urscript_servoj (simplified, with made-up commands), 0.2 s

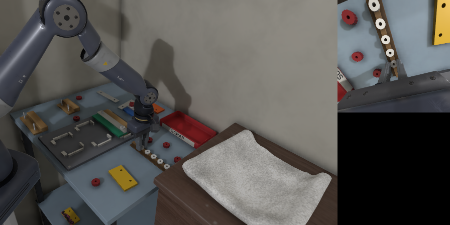R joints 53 49 84 0 47 71, 353 -382 25, 0 0 -100, -84 55 0, 19. Torso joints 531. Camera -380 -543 652, 84 9 -53, 17 -98 10
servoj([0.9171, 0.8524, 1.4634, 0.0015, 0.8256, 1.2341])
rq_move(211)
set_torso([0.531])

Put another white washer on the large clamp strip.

servoj([0.9175, 0.8446, 1.4646, 0.0016, 0.8319, 1.2335])
rq_move(255)
